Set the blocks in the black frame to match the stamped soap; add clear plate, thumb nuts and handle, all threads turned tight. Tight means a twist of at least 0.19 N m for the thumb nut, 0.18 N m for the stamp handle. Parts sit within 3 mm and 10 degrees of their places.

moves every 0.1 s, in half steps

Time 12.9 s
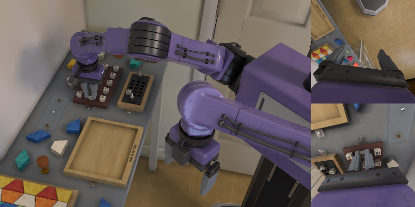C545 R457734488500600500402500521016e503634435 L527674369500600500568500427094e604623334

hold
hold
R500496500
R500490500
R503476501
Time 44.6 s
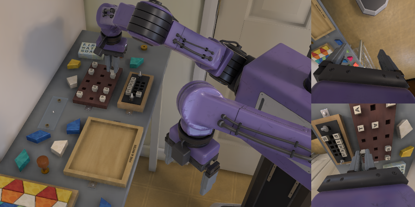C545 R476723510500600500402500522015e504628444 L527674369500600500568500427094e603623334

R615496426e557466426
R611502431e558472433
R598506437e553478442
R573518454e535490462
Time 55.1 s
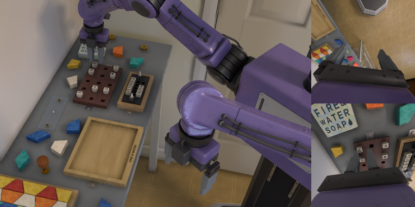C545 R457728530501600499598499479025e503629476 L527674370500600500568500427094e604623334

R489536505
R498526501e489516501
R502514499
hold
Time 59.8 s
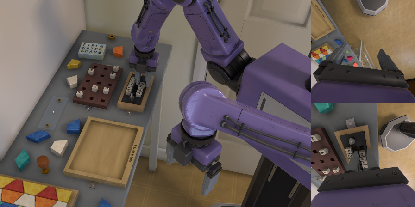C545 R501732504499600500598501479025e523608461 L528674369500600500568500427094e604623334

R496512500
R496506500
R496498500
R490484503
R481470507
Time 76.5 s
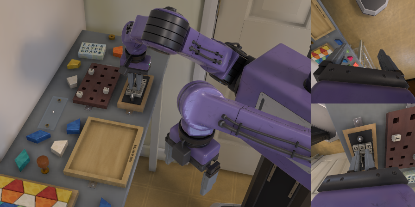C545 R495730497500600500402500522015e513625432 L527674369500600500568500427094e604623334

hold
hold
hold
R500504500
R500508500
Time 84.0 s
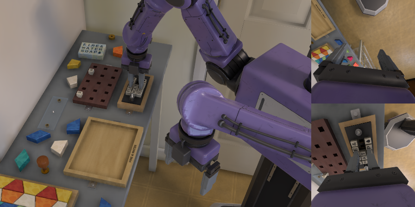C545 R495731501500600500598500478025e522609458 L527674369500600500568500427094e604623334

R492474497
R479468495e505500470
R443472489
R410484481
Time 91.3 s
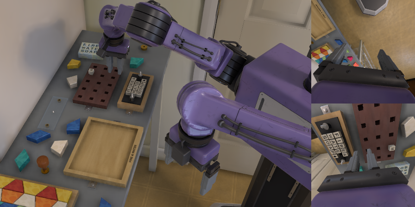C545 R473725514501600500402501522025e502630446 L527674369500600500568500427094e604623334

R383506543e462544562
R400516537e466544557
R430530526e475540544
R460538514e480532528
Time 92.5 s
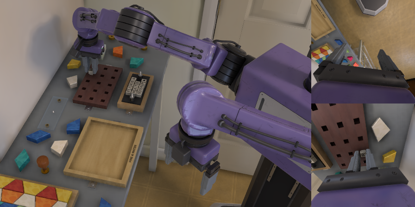C545 R453733521500600500402500522016e494641458 L527674369500600500568500427094e604623334

hold
hold
R500498500
R500492500
R500484500
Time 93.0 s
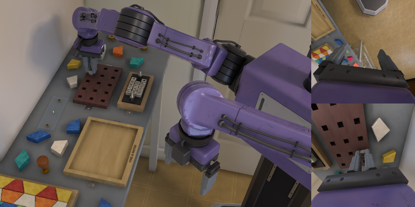C545 R453733521500600500402500521015e494641458 L527674369500600500568500427094e604623334

R502470499
R504458498500496500500
R513452495500474500500
R526454494500448500500e519468484
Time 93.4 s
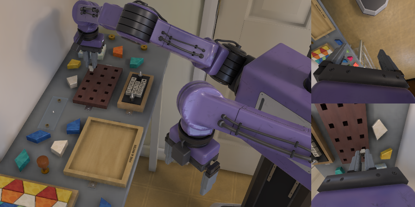C545 R454726521500600500401500513015e496637457 L527674369500600500568500427094e604623334

R543466487500412500500e523464479
R555480486499388498500e526462480
R564492481499370498500e529458483
R567498482499366498500e529458487
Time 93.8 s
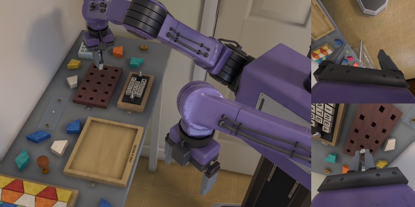C545 R464722518500600500414500448015e501630454 L527674369500600500568500427094e604623335

R567500482500364500500e533458490
R567500482500364500500e535458494
R567500482500362500500e538456499
R567498482499362498500e539456503
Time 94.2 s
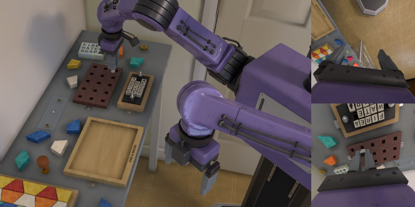C545 R475722515499600500480500402015e507622452 L527674369500600500568500427094e604623335

R567500482501362497500e544454507
R567500482502362499500e547454510
R567500482500364500500e553454516
R565498483500364500500e555454520
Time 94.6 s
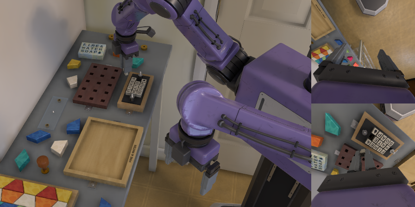C545 R487722512500600500558500419015e515614454 L527674369500600500568500427094e603623334

R563500482499370498500e557458525
R557504485500382500500e546468520
R541516488500414500500e522486512
R526524494500446500500e500498509
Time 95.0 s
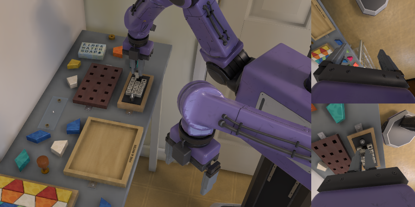C545 R496724509499600500596500471015e523608458 L527674369500600500568500427094e603623334

R510528497502474499500
R504526498
R502520499
R502514499500500500500
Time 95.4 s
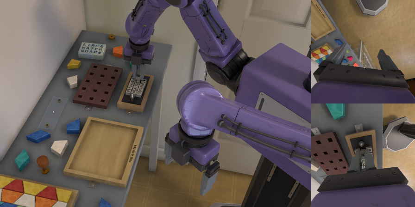C545 R497728509500600500598500478015e522609460 L527674369500600500568500427094e604623334

R500510500
R500508500
hold
R500502500
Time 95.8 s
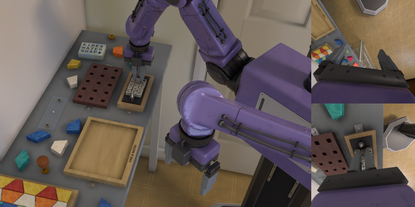C545 R497729509500600500598500478015e521610461 L527674369500600500568500427094e604623334

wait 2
R500506500
R500510500
R500510500
R500506500500500500510
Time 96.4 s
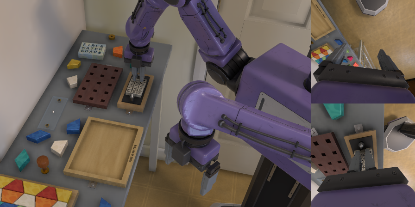C545 R497731509500600500598500478015e520610462 L527674369500600500568500427094e604623334

hold
hold
hold
hold
R500494500
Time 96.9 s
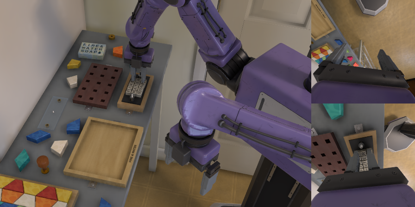C545 R497731509500600500598500478025e520610462 L527674369500600500568500427094e604623334

R500486500
R502472499
R499464498
R481466489
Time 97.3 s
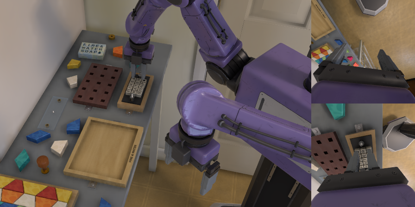C545 R497726509500600500598500478025e522609460 L527674369500600500568500427094e604623334

R459476480
R422488461500498500500e482516464
R393496447500496500540e469526462
R370500433500496500540e460534460
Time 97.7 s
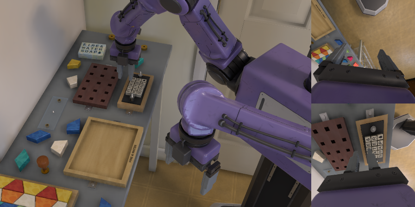C545 R483724502500600500598500480043e520611454 L527674369500600500568500427094e604623334

R364500430500496500540e456538466
R361500429e454542472
R361500429498496501500e453548477
R358502428e451552482
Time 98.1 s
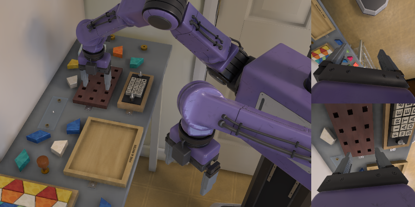C545 R459724490501600501598499482067e512618448 L527674369500600500568500427094e604623334

R358506428e447560489
R359518430499498503500e442570496
R366530433499496503500e440580501
R389544444
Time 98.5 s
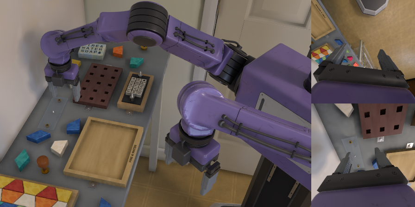C545 R435727477501600500599499483067e503630446 L527674369500600500568500427094e604623334

R416548457
R450542476
R477528489
R495516498
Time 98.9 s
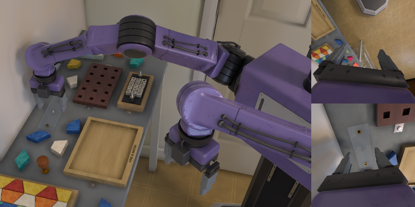C545 R426734473500600500599500484067e496640447 L527674369500600500568500427094e604623334

hold
hold
hold
R500504500
R499510498
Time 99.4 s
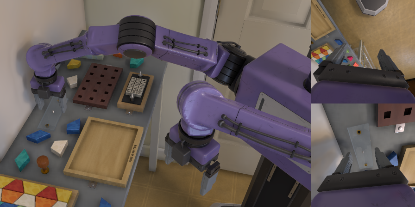C545 R426735473500600500599500484067e496640447 L527674369500600500568500427094e604623334

R499522498
R499530498
R500528500
R500522500
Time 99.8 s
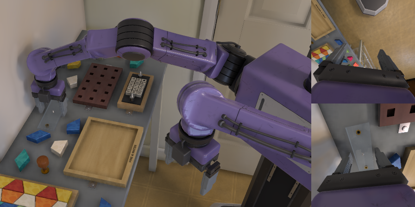C545 R426739473500600500599500484067e495643448 L527674369500600500568500427094e604623334

hold
R500504500500500500460
R500500500500500500460
R500500500500500500460
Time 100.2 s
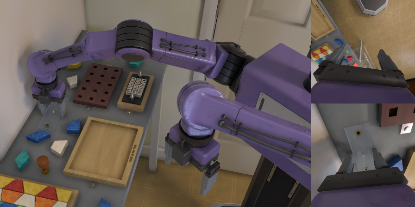C545 R426741473500600500599500484054e494644448 L527674369500600500568500427094e604623334

R500500500500500500490
R500498500500500500490
R500492500500500500490
R500484500
R502466499
R504450500e513474494
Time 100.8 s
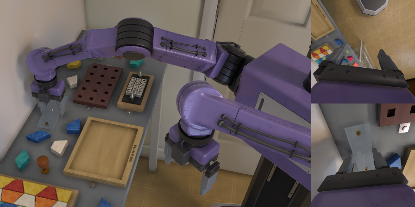C545 R426738473500600500599500484054e495642448 L527674369500600500568500427094e604623335

R519432506e522456491
R539426516e532442488
R576432531
R612446544499502498500
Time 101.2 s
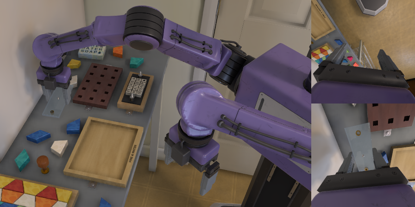C545 R434726476499600500599501484054e501632446 L527674369500600500568500427094e604623335

R638466556499504498500
R649480559501504497500e566426498
R651492560501504497500e563438500
R651498560501504497500e558446504
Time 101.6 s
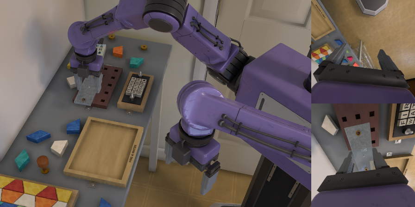C545 R460722487500600500598500481054e512618446 L527674369500600500568500427094e603623335

R651500560e556450514
R651500560502504499500e555454520
R645500557e551460521
R631502551500504500500e543468523
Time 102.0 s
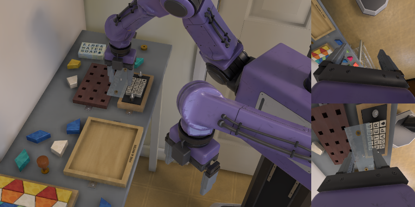C545 R485722497499600500598501479054e522610449 L527674369500600500568500427094e603623334

R597506536499502498500
R561510523
R526514512
R509518504
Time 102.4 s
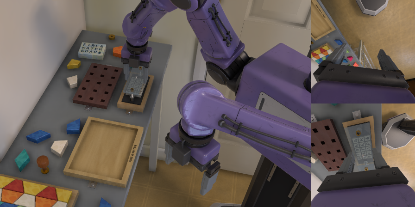C545 R495724501500600499598500479054e526607453 L527674369500600500568500427094e604623334

R501516502
R500514500
R500510500
R500510500
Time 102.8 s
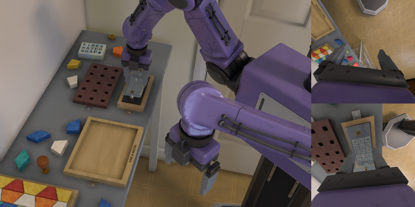C545 R495727501500600500598500478054e524608455 L527674369500600500568500427094e604623334

hold
hold
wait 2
R502506499
R502514499
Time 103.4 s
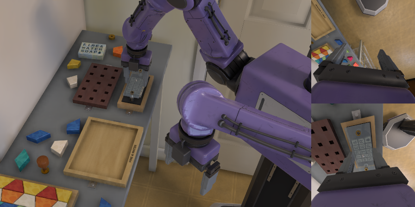C545 R495728501500600500598500479054e523608455 L527674369500600500568500427094e604623334

R502518499
R500516500
hold
R500504500500500500511
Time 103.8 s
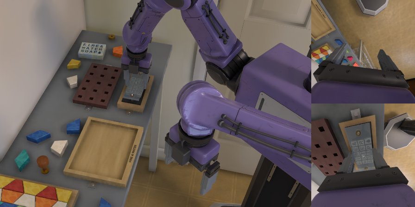C545 R495731501500600500598500478054e522609457 L527674369500600500568500427094e604623334

hold
hold
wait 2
R500494500
R500486500
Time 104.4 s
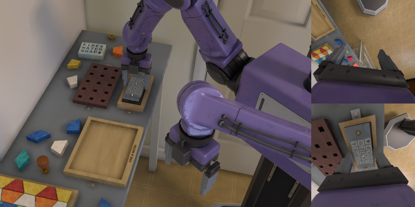C545 R495731501500600500598500478065e522609457 L527674369500600500568500427094e604623334

R501472502
R503462510501504502500
R505458538500510500500
R507462568500518500500e496502511
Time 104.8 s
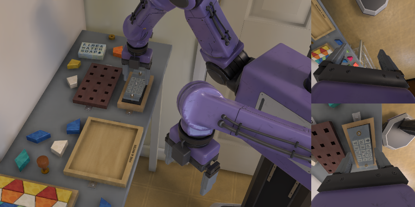C545 R496725503500600500597500476065e525607455 L527674369500600500568500427094e604623334

R508474606500528500500
R512486631500534500473
R515496645502538499500e449536577
R517500648502538499500e444546580
